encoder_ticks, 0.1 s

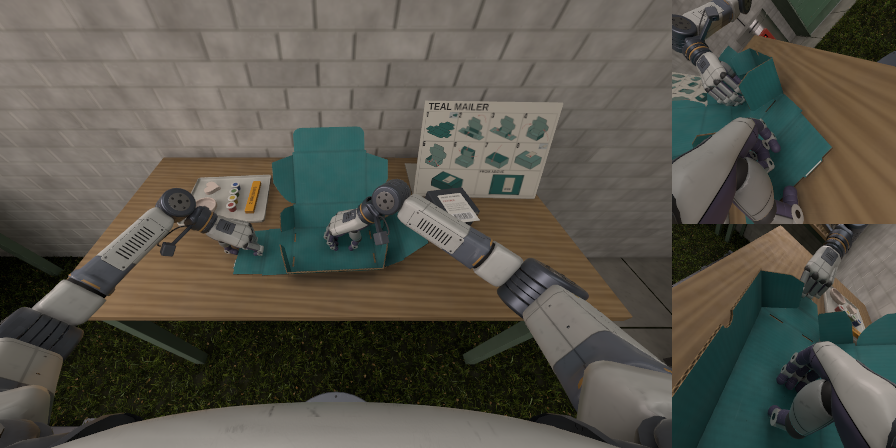R joints 48 26 -59 90 73 -67 -35, 520 -20 797, 1 0 -100, 12 99 0, 28, tips 14 24 124, 20 67 125, 4 68 125, -12 70 121, -28 72 109. L joints 33 48 -37 85 96 -79 -83, 506 256 779, 8 -10 -99, 13 99 -8, 30, tips 16 -16 107, 16 -77 107, 6 -44 74, -10 -40 66, -21 -39 59. Torso joints 659. Base. Head 0 50. Camera 123 0 1366, 65 0 -76, 0 -100 0
2597,2349,1380,3076,2880,1288,1647,28,14,24,124,20,67,125,4,68,125,-12,70,121,-28,72,109,2429,2590,1625,3012,3142,1154,1098,30,16,-16,107,16,-77,107,6,-44,74,-10,-40,66,-21,-39,59,659,0,0,2048,2048,2616

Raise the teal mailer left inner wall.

2585,2348,1379,3061,2884,1301,1629,13,16,28,124,20,67,125,4,68,125,-12,70,121,-28,72,109,2411,2591,1637,3026,3146,1180,1084,29,16,-16,107,16,-78,107,6,-44,74,-10,-40,66,-21,-40,59,658,0,0,2048,2049,2616
